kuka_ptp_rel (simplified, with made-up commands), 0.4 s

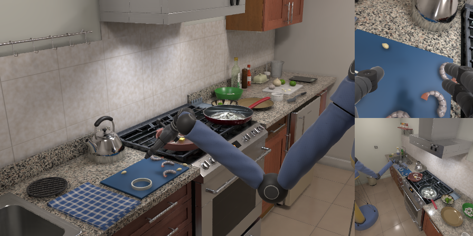R joints 32 3 26 97 66 -71 17, 853 -664 1039, 55 -40 -73, -49 -87 11, 99, tips 0 -62 177, 15 60 178, -15 60 178. Torso joints 863. Base. Camera 868 1058 1780, -7 -94 -32, -100 8 -3

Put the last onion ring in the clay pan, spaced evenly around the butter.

PTP_REL {A1 0.32, A2 -5.23, A3 1.30, A4 -0.75, A5 -8.88, A6 -3.01, A7 -1.44}
GRIP(99.4)
